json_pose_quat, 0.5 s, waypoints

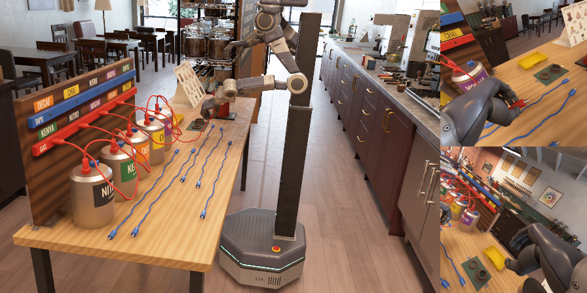R 290 -277 397, 37 30 -88, 78 41 47, 27, tips 16 26 124, 21 67 125, 4 68 126, -13 68 122, -27 70 110. L 322 114 165, -4 -41 -91, -98 20 -5, 10, tips 15 -37 123, 21 -61 125, 4 -62 125, -13 -62 120, -28 -58 110. Base. Camera 23 1914 734, 13 -92 -37, -99 -15 4
{"right": {"position": [0.290, -0.277, 0.397], "rotation": [0.085, 0.493, 0.835, 0.229], "gripper": 0.027, "thumb": [0.016, 0.026, 0.124], "index": [0.021, 0.067, 0.125], "middle": [0.004, 0.068, 0.126], "ring": [-0.013, 0.068, 0.122], "little": [-0.027, 0.070, 0.110]}, "left": {"position": [0.322, 0.114, 0.165], "rotation": [0.146, 0.612, -0.762, 0.151], "gripper": 0.010, "thumb": [0.015, -0.037, 0.123], "index": [0.021, -0.061, 0.125], "middle": [0.004, -0.062, 0.125], "ring": [-0.013, -0.062, 0.120], "little": [-0.028, -0.058, 0.110]}, "base": [0.000, 0.000, 0.000]}

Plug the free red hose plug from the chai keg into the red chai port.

{"right": {"position": [0.290, -0.277, 0.396], "thumb": [0.015, 0.026, 0.124], "index": [0.021, 0.068, 0.126], "little": [-0.028, 0.069, 0.109]}, "left": {"position": [0.368, 0.194, 0.250], "rotation": [0.203, 0.791, -0.540, 0.206], "gripper": 0.000, "thumb": [0.017, -0.055, 0.115], "index": [0.020, -0.048, 0.121], "middle": [0.004, -0.056, 0.122]}}
